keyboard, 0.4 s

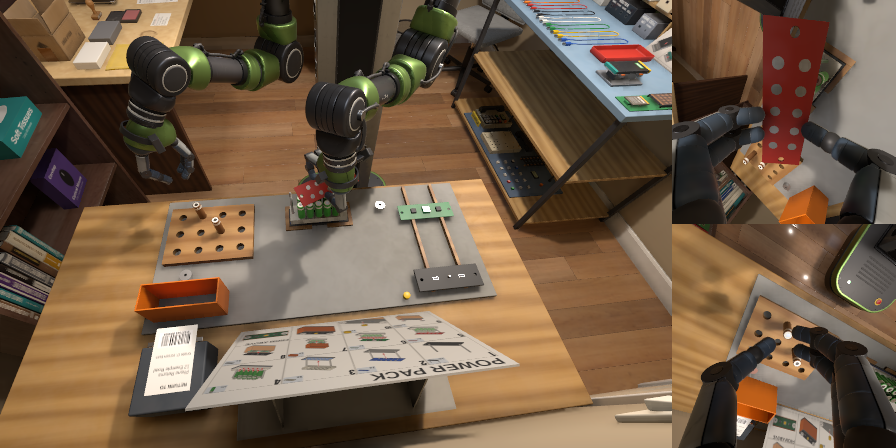R -347 526 468, 0 100 0, 77 0 64, 18, tips 0 -18 146, 12 17 146, -12 17 147. L -13 529 445, -26 88 41, 47 48 -74, 35, tips 0 26 128, 12 -27 131, -12 -27 131. Base. Camera 688, 3 84 55, 100 -3 0

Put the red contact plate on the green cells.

L> a15 f4 w11 k17 e15 l6 x15
